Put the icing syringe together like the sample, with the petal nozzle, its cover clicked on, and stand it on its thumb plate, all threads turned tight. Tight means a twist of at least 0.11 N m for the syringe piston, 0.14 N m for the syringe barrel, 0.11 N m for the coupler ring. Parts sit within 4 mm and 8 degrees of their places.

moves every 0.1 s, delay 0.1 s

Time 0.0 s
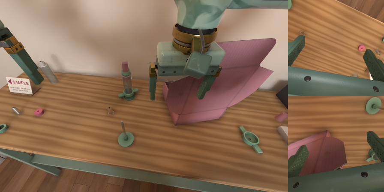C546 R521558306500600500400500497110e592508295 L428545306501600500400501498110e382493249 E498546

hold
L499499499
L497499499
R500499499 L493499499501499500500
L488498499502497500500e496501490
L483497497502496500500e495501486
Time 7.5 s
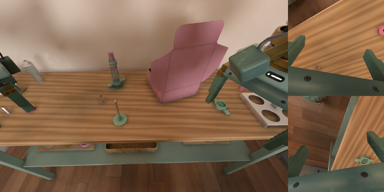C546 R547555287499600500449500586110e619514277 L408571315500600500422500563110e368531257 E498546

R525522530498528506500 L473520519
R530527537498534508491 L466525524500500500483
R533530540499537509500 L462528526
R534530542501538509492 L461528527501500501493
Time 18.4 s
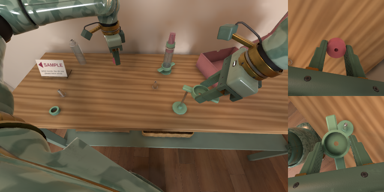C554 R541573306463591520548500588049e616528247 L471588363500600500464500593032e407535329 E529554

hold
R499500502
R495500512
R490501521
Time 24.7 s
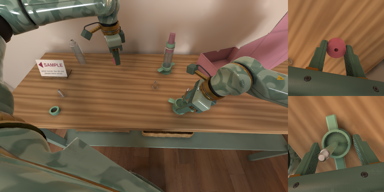C554 R536604315463591520548500588062e609545255 L471588363500600500464500593032e407535329 E529554

R504486498 L512496491500490500500
R508472495500500500506 L524492483500481500500
R513460492 L537489475501471500500
R515456491502500502505 L546487468501463499500
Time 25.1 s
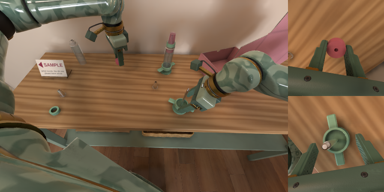C554 R539596314463591520548500588071e613539252 L478586357500600500445500583032e413531331 E529554

R515470491504500508500 L550486466500459499500
R515488491507499514503 L551485465500458499500
R515510491510499520500 L551485465500458499500
R513525492513499525500 L551485465500458499500
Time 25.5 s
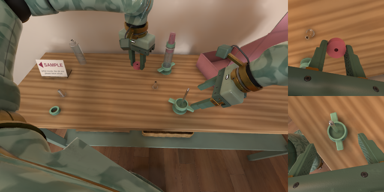C554 R546586310450582527547500588079e622545237 L500580343499600500407499536032e432520335 E529554

R508530495513500524500 L551486465500458499500
R502529498511501519500 L551486465501459499500
R495523502507501512500 L547489468501462498500
R491516504503500506500 L541493472500466498500
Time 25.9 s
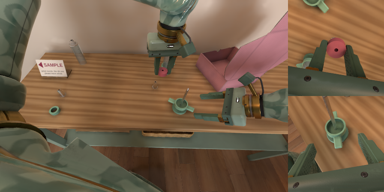C554 R548598309428557539548500588079e623563224 L522574327499600500403499474032e454506332 E529554

R493508503501500503500 L528499481500476499500
L516504489500487499500
L507504495500494499500
L502501499500498499500
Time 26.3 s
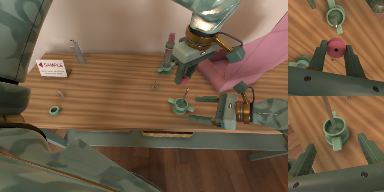C554 R546601310425553540548500588079e622566225 L533575320499600500416499446032e464503328 E529554

hold
hold
R492505504
R483510509
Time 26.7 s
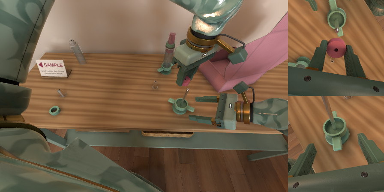C554 R546601311426553541548500588079e621566226 L533575320500600500416500445032e464503328 E529554

R479513511
R481513511
R485510508
R488507505
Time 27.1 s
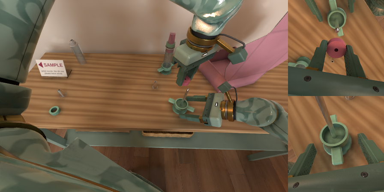C554 R538607315425553540548500588079e617570233 L533575320500600500416500445032e464503328 E529554

R494504503
hold
hold
R500499499500500500460
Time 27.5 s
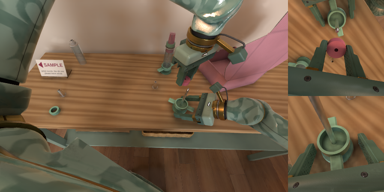C554 R535608316425553540548500588079e616571234 L533575320500600500416500445032e464503328 E529554

R500499499500500500460
R500499500500500500460
R499499500501500500490
R499499499501500499490
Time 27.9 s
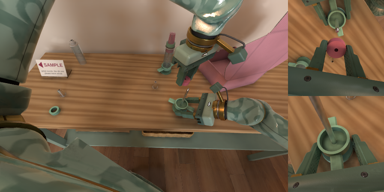C554 R535608317425553540548500588058e616571234 L533575320500600500416500445032e464503328 E529554

R500499499500500500490
hold
hold
hold
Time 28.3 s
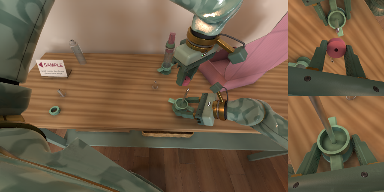C554 R535608316425553541548500588058e616571234 L533575320500600500416500445032e464503328 E529554

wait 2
L507501491
L513503483
L510504487
L503505495
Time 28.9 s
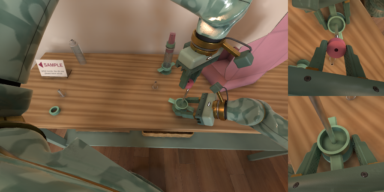C554 R535608316425553541548500588058e616571234 L537576316500600500416500445032e468503327 E529554

L499504500
hold
hold
L500499499
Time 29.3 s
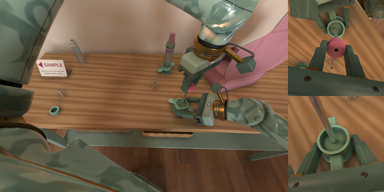C554 R535608316425553541548500588058e616571234 L537577316500600500416500445032e468504327 E529554

L500500499
L500502499
L500504500
L499505500
L499504500
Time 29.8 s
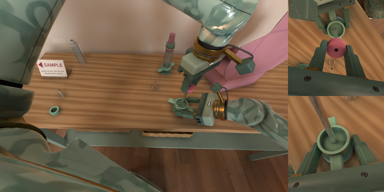C554 R535608316425553541548500588058e616571234 L537579316500600500416500445032e469505327 E529554

L500502499
L500500499
hold
hold
L500500500500519500500
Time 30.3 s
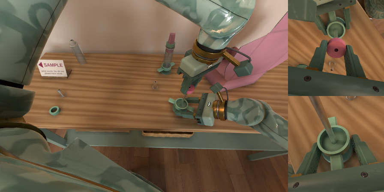C554 R535608316425553541548500588058e616571234 L537580316500600500416500445032e469505327 E529554

L500500499500538500500
L500500499499549501500
L501500499499556501500
L501500499499558501500
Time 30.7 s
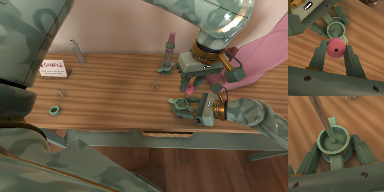C554 R535608316425553541548500588058e616571234 L537580316500600500400500501032e468513331 E529554

L501500499499558501500
L500500498499558501500
L500500498500558500500e501526506
L500500498500558500500
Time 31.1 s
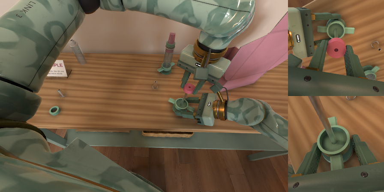C554 R535608316425553541548500588058e616571234 L538580316500600500438500579032e468523334 E529554

L500500498499558501500
L500500498499558501500
L500500498500558501500e503525502
L500499498500558501500
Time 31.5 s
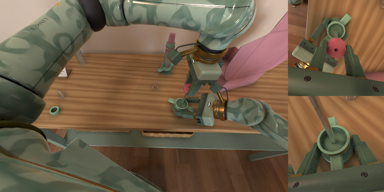C554 R535608316425553541548500588058e616571234 L538580315500600500522500597032e469534335 E529554

L500499499500558501500
L499500499500558501500e504524498
L499500498500558500500
L499500499500557500500
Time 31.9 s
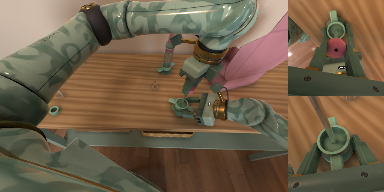C554 R535608316425553541548500588058e616571234 L537580315500600500590500544032e471544335 E529554

L499499499500558501500e504511498
L500499500500558501500e501502500
L500499500500559500500e499500500
L499499500500558500500e499500500
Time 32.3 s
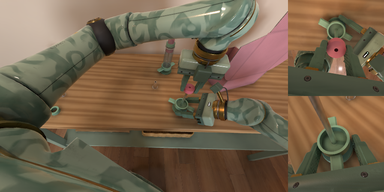C554 R535608316425553541548500588058e616571234 L537580315499600500591500458032e471546334 E529554

L499499500500558500500e499501500
L500500500500558500500e499500501
L500499500500558500500e500501500
L500499500500558500500e500501500
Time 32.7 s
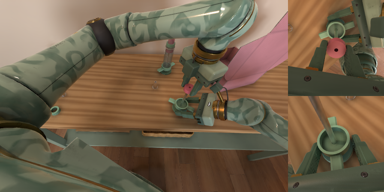C554 R535608316425553541548500588058e616571234 L537580315499600500524500403032e471547334 E529554

L500500500500558500500e499499500
L500500500500559500500
L501499500500556500500
L501499500500544500500
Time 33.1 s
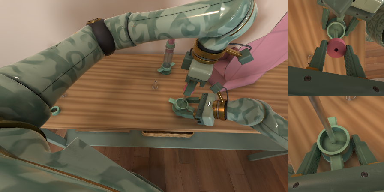C554 R535608317425553541548499588058e616571234 L537580316500600500440500420032e472550334 E529554

L501499500500531500500
L500499500500516499500
hold
L500499499
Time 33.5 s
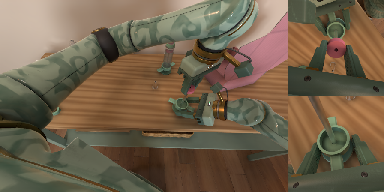C554 R536608317426553541548500588058e616571234 L537580316499600500414499449032e473552333 E529554

hold
L500499499501500499511
hold
hold
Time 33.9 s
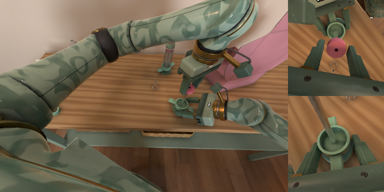C554 R535609316425553541548500588058e616571234 L537580316500600500414500449043e473552333 E529554

L500500500
L500500500500497500500
L500500499500482500500
L500499498500465500500
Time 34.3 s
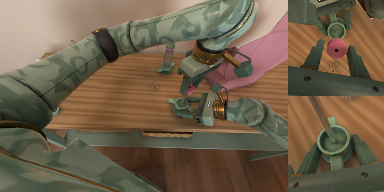C554 R535608316425553541548500588058e616571234 L537580316500600500421500439043e473551333 E529554

L500499499500453499500
L499500500500447499500
L499500500500444499500
L499499499500443499500
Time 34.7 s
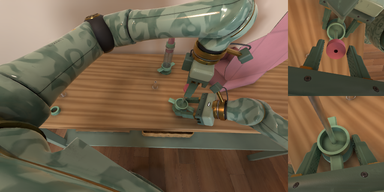C554 R535609316425553541548500588058e616571234 L537581316500600500487500401043e470542335 E529554

L499499499500444499500e496480502
L500499500500444499500
L500499500500443499500
L499499500500444500500
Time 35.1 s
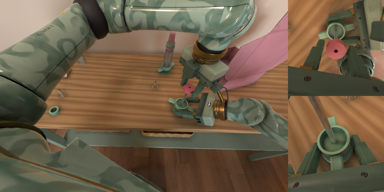C554 R535608316425553541548500588058e616571234 L537580315500600500567500426043e469532335 E529554

L499499499500444500500
L500499500500444499500
L499499500500444499500
L499499500500444500500
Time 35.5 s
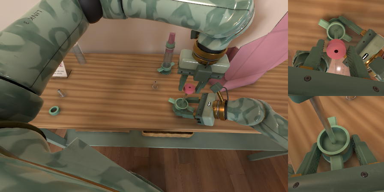C554 R535608316425553541548500588058e616571234 L537580315500600500600500503043e468522334 E529554

L499499499500443500500
L500499499501443500500
L500499499501444499500
L499499500500444499500
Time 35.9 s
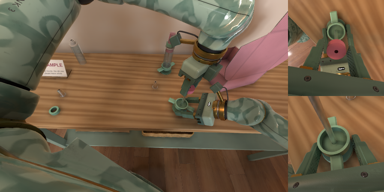C554 R535608316425553541548500588058e616571234 L537580315500600500562500579043e468512331 E529554

L499500500500444499500
L499500500500444500500
L499499499500443500500
L499499500501443500500
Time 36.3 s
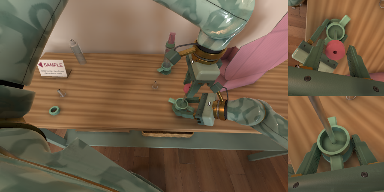C554 R535608316425553541548500588058e616571234 L537580315500600500480500598043e470503326 E529554

L499499500501444499500
L500499500501444499500e502490493
L500499499500443499500e500500500
L500500500500443499500e500501501
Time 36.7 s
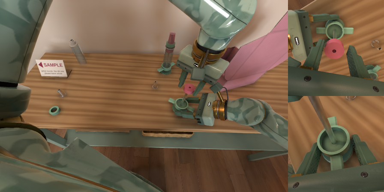C554 R535608316425553541548500588058e616571234 L537580315500600500412500548043e471498323 E529554

L499500500500443499500e500501501
L499499499501446500500e501496497
L499499499501457500500
L500499499500470499460
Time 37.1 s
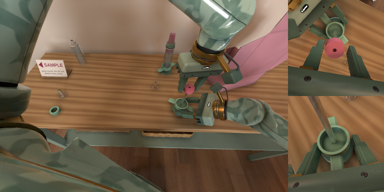C554 R535608316425553541548500588058e616571234 L537580315500600500404500472043e472496321 E529554

L500499500500484499460
L500499500500495500467
hold
L500499499500504500500
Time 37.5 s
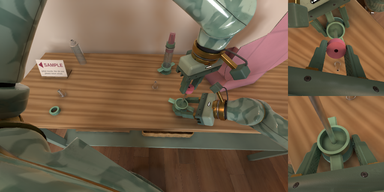C554 R535608316425553541548500588058e616571234 L537580315500600500409500459033e472495320 E529554

L499500499500519500500
L499500499500536500500
L500500499499549500500
L500500499499555501500
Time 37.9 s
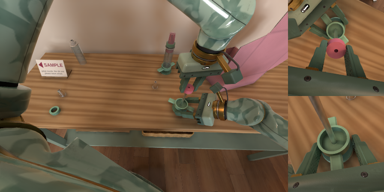C554 R535608316425553541548500588058e616571234 L537580315500600500400500507033e470500324 E529554

L500500499499557501500
L500500499499558501500
L500500499499558501500
L500500499499558501500
